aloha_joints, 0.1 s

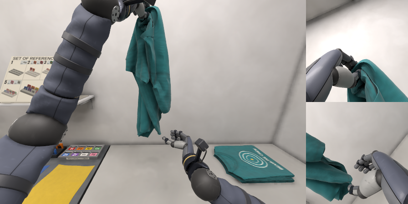R joints 50 37 -53 128 -9 -69 152, 586 -74 1149, 69 72 -2, 72 -70 0, 45, tips 15 17 124, 21 77 125, 4 78 125, -12 78 122, -28 81 110. L joints 109 8 -35 72 22 -53 33, 625 22 1625, 92 -33 -22, -21 8 -97, 0, tips 20 -50 119, 19 -67 127, 3 -59 126, -13 -53 122, -27 -55 109. Torso joints 677. Base. Head 0 16. Camera 144 0 1436, 96 0 -28, 0 -100 0
[1.904, 0.135, -0.616, 1.250, 0.376, -0.927, 0.574, 0.00, 0.020, -0.050, 0.119, 0.019, -0.067, 0.127, 0.003, -0.059, 0.126, -0.013, -0.053, 0.122, -0.027, -0.055, 0.109, 0.871, 0.646, -0.928, 2.226, -0.164, -1.208, 2.647, 0.47, 0.015, 0.017, 0.124, 0.021, 0.077, 0.125, 0.004, 0.078, 0.125, -0.012, 0.078, 0.122, -0.028, 0.081, 0.110, 0.677, 0.000, 0.000, 0.000, -0.001, 0.280]

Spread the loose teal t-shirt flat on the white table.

[1.905, 0.133, -0.616, 1.250, 0.373, -0.926, 0.576, 0.00, 0.021, -0.076, 0.102, 0.020, -0.034, 0.114, 0.004, -0.046, 0.120, -0.013, -0.053, 0.122, -0.027, -0.055, 0.109, 0.892, 0.538, -0.957, 2.156, -0.243, -1.274, 2.649, 0.47, 0.015, 0.017, 0.124, 0.021, 0.076, 0.125, 0.004, 0.077, 0.125, -0.012, 0.078, 0.122, -0.028, 0.079, 0.110, 0.677, 0.000, 0.000, 0.000, -0.001, 0.281]
